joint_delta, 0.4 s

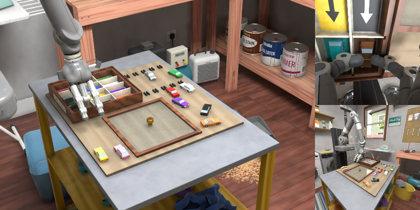R joints -24 27 -9 136 -20 23 114, 419 56 54, 0 -16 -99, -1 -99 16, 12, tips 0 -20 158, 30 110 168, 0 16 161, -30 110 168. Torso joints 770. Base. Camera -33 -1313 914, 42 74 -52, 86 -51 -4

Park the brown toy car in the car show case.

R499500499500500500501504t500498500i500499501m500503500r500500500 B500500500
